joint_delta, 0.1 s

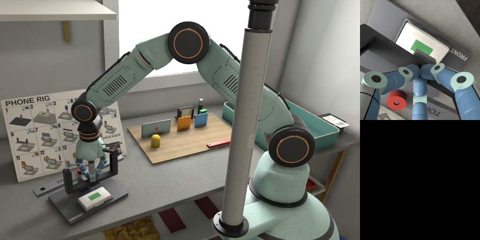R joints -55 43 89 -6 45 -49, 317 461 120, 0 0 -100, -31 95 0, 3, tips 0 -9 147, 8 4 147, -8 5 146. Torso joints 308. Base. Camera -467 620 772, 75 -45 -48, -47 -88 8

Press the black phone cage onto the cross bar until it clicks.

R500504499499498501501t500500500i500500500m500500500 B500500500
